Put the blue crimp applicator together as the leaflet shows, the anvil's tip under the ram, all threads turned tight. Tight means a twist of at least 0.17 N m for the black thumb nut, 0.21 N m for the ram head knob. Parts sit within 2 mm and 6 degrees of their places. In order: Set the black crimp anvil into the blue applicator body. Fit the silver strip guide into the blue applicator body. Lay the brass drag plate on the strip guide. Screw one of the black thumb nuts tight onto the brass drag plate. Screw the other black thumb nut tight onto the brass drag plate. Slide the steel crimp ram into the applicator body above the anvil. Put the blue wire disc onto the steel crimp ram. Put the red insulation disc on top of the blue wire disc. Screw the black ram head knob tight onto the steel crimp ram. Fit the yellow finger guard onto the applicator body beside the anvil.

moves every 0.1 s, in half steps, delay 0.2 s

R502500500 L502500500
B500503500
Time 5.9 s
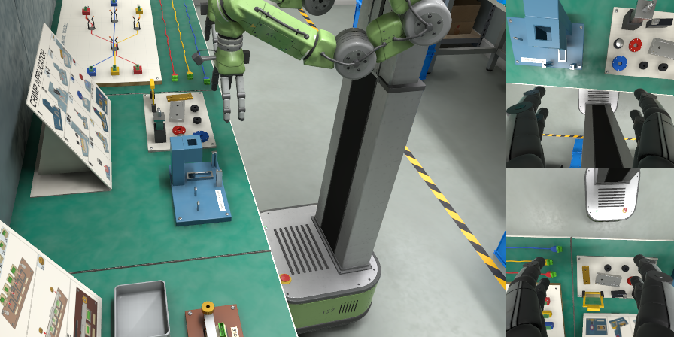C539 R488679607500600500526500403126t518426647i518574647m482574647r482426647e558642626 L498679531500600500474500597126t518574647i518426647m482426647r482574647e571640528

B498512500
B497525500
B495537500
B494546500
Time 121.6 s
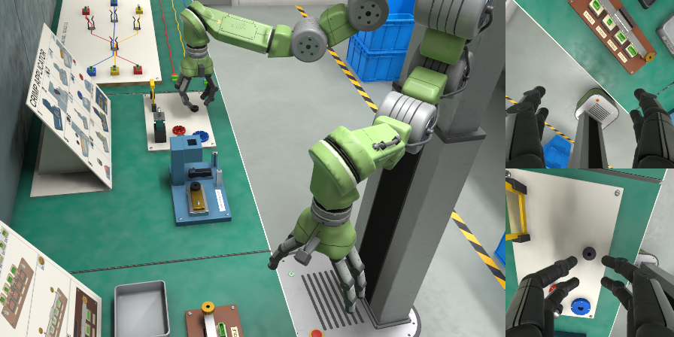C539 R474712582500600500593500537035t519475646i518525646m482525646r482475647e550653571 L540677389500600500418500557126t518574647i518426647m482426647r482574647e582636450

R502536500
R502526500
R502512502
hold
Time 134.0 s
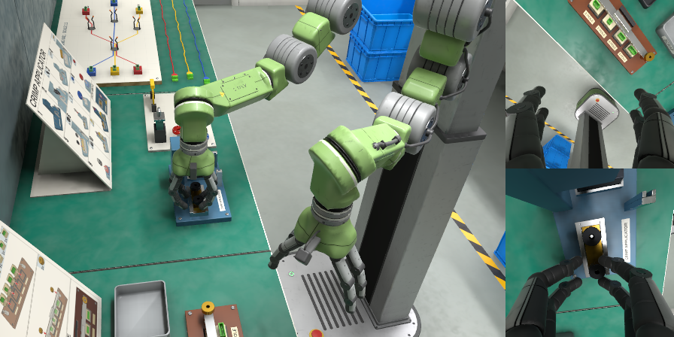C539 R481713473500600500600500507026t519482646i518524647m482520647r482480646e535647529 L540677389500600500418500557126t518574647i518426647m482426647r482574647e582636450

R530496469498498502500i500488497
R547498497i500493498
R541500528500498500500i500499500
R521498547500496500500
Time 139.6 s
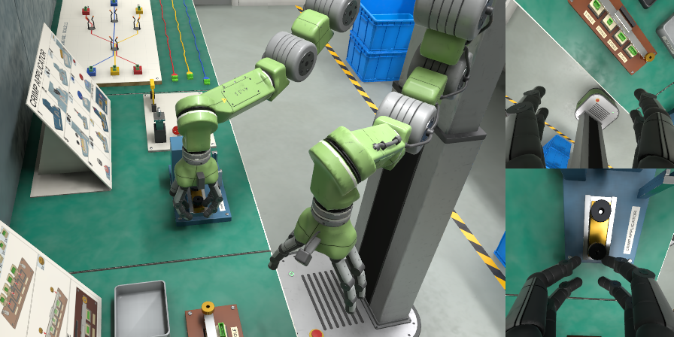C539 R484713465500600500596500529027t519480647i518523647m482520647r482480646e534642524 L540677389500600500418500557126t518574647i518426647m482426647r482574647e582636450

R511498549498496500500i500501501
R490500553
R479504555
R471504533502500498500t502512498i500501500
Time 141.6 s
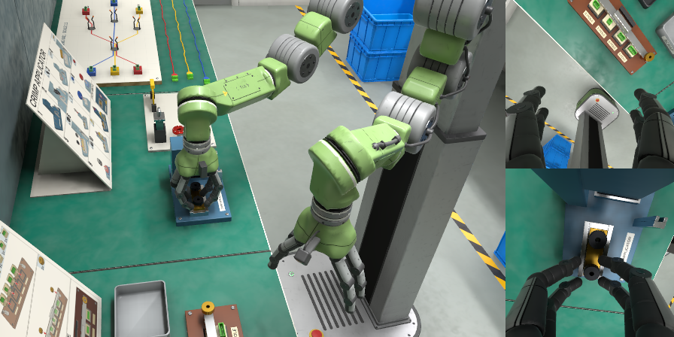C539 R482713474500600499593500538023t518481646i518520647m482520647r482480646e536647531 L540677389500600500418500557126t518574647i518426647m482426647r482574647e582636450

R528494459
R532496480500498502500i500491498
R531498506500498502500i500496499
R520500532498496500500i500499499
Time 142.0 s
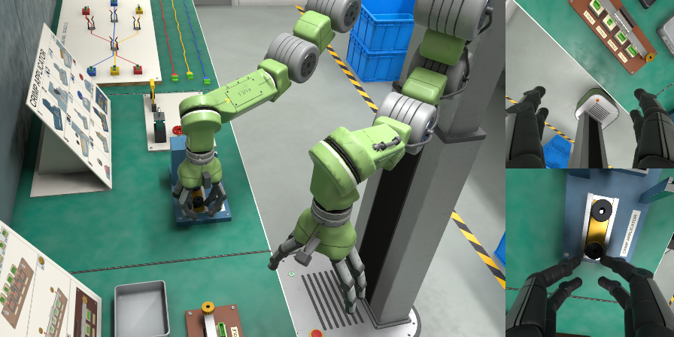C539 R486713465500600500592500539026t518480646i518522647m482520647r482480646e535644525 L540677389500600500418500557126t518574647i518426647m482426647r482574647e582636450

R505500550i500501500
R484500552500498500500
R471502547
R470502527502500498500t501509498
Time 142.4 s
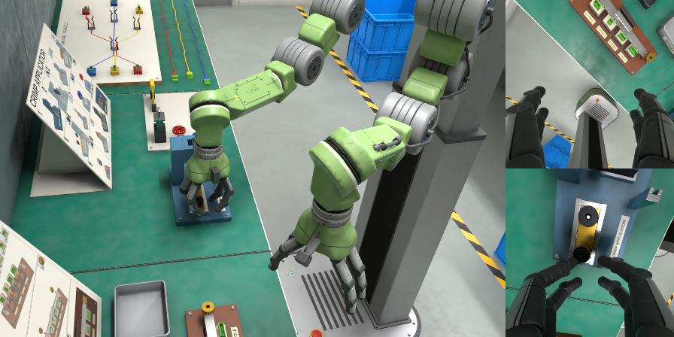C539 R489712471499600499591501541031t517473648i518520646m482520647r482480646e539648529 L541677389500600500418500557126t518574647i518426647m482426647r482574647e582636450

R472498499500498500500t501505499
R487498473500498500500t500501500
R501498462500494500500
R521498478500476500500t500499500
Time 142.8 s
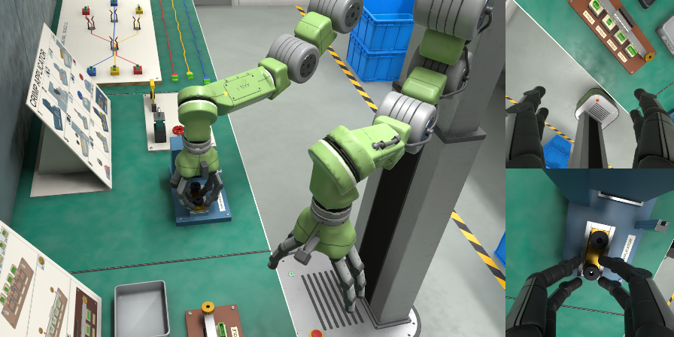C539 R482713474500600499591500542024t519481646i518520647m482520647r482480646e536647531 L540677389500600500418500557126t518574647i518426647m482426647r482574647e582636450

R529496497498460502500i500495499
R522498510498468502500i500492498
Ri500494498
Ri500498499
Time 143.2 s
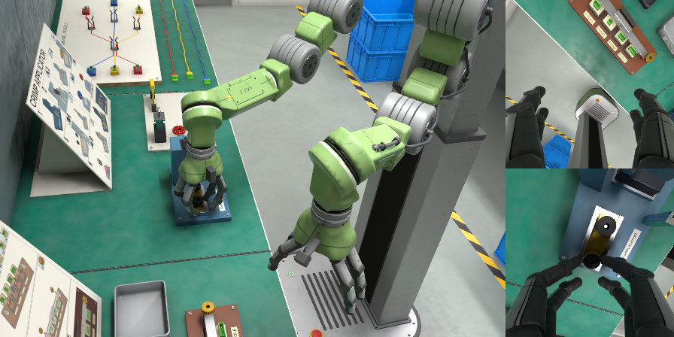C539 R486713470500600500581501558026t519480646i518522647m482520647r482480646e537646528 L540677389500600500418500557126t518574647i518426647m482426647r482574647e582636450

Ri500501500
Rt500502500i500499501m500496500r500502500
Rt500504500i500497500m500494499r500505500
Rt500504500i500496500
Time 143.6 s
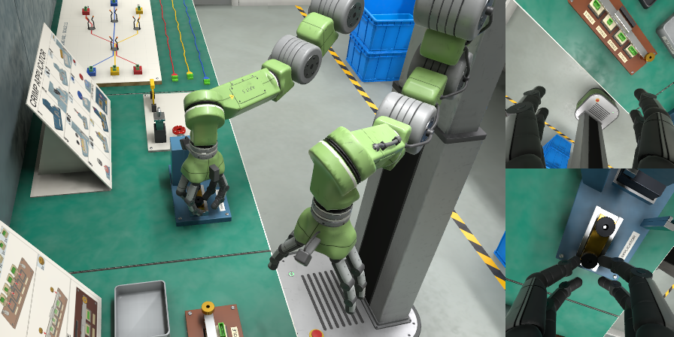C539 R487713471500600499580501560024t519480646i518520646m482520647r482480646e538647529 L540677389500600500418500557126t518574647i518426647m482426647r482574647e582636450

Rt500499500i500501500m500494500r500505500
Rr500505500
Rm500496500r500505500
Rm500495500r500505500
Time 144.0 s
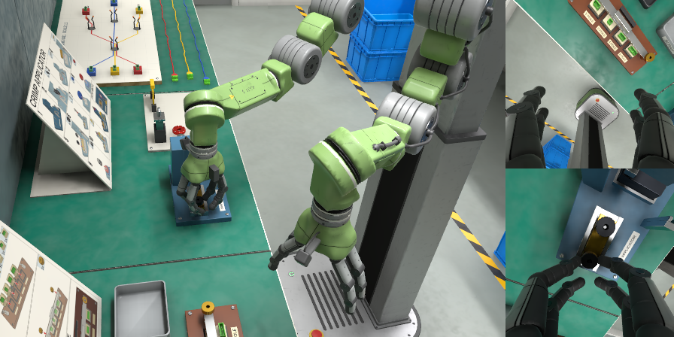C539 R487713471500600499580501560023t519481647i518520647m482514647r482485647e538647529 L540677389500600500418500557126t518574647i518426647m482426647r482574647e582636450

Ri500499500m500495500r500505500
Rm500495500r500505500
Rm500495500r500505500
Rt500505499i500493498m500493497r500507497
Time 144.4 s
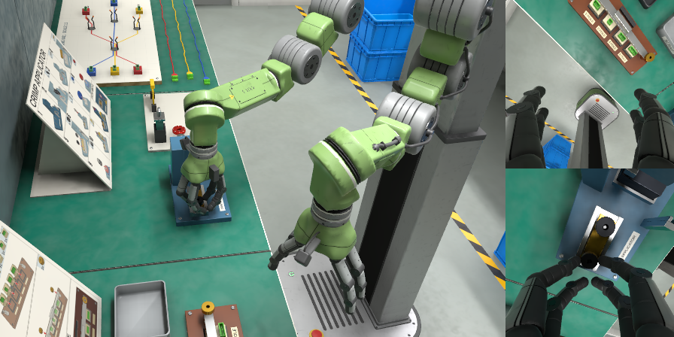C539 R487713471500600499580501560024t519480647i518520647m482509647r482491647e538647529 L540677389500600500418500557126t518574647i518426647m482426647r482574647e582636450

Rt500516494i500477491m500479488r500521489
Rt500526488i500465481m500467477r500533477
Rt500527486i500462478m500464474r500535474
Rt500527486r500535475
R502498502
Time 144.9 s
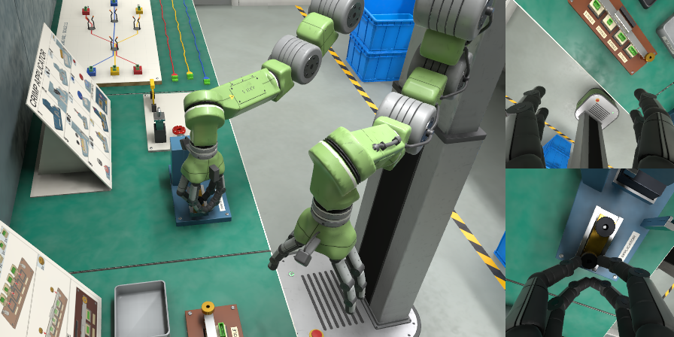C539 R487713471500600499580501560019t519483646i518517646m482505646r482495646e538647529 L540677389500600500418500557126t518574647i518426647m482426647r482574647e582636450

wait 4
R502498502500504500500
R500498502500516500500
R498498500500532500500
R496498499500540500500
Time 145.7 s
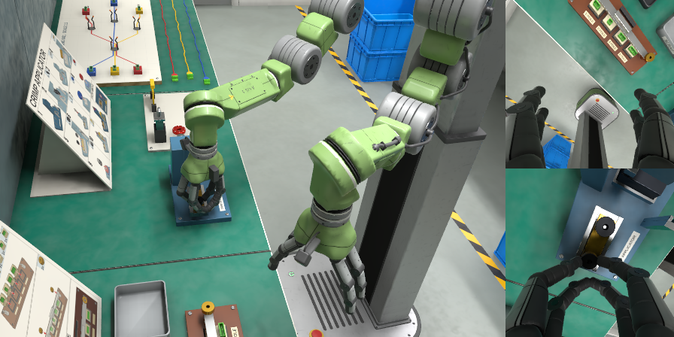C539 R487713471500600499581501558018t518483646i518517646m482504645r482495645e538647529 L540677389500600500418500557126t518574647i518426647m482426647r482574647e582636450

R496498499500542500500
R496498501500542500500
R496498501500542500500
R496498501500542500500
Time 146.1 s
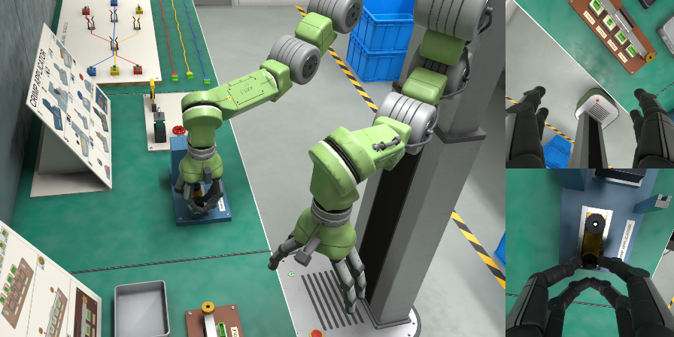C539 R485713470500600499594500534018t518483646i518517646m482504645r482495645e537647529 L540677389500600500418500557126t518574647i518426647m482426647r482574647e582636450

R496498501500538500500
R500498502500524500500
R501498504500510500500
hold
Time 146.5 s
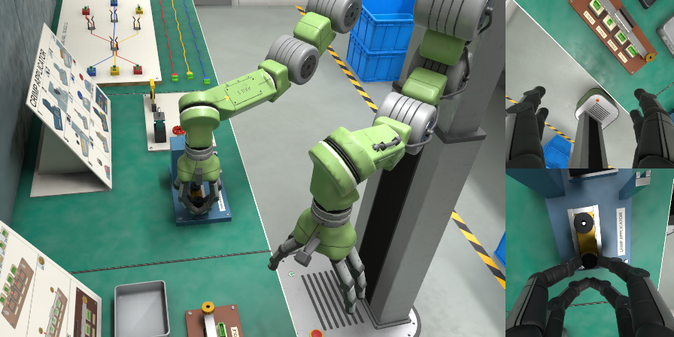C539 R484713470500600500600500507018t518483646i518517646m482504645r482495645e536646528 L540677389500600500418500557126t518574647i518426647m482426647r482574647e582636450

hold
R501498504
hold
hold
hold
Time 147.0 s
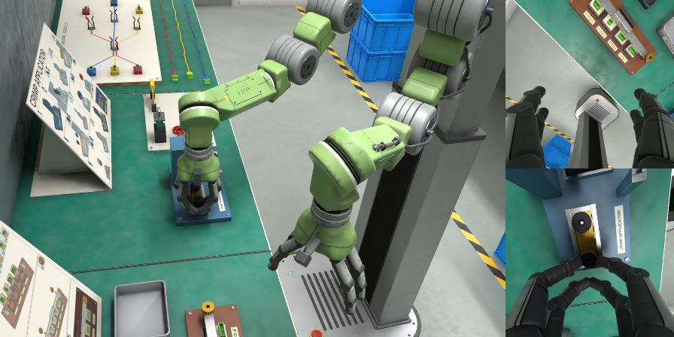C539 R484713469500600499600500505017t518483646i518516646m482504645r482495645e536646528 L540677389500600500418500557126t518574647i518426647m482426647r482574647e582636450

Rt501517493i499476489m500477487r500522487
Rt500503499i500496499m500496498r500504498
Rt500499500i500501500m500501500r500499500
Rt500499500i500501500m500502500r500498500
Rt500499500i500501500m500503500r500498500
Rt500498500i500502500r500497500
R502498502t500493500i500506500m500510500r500490500
Rt501492500i500507500m500515501r500486501
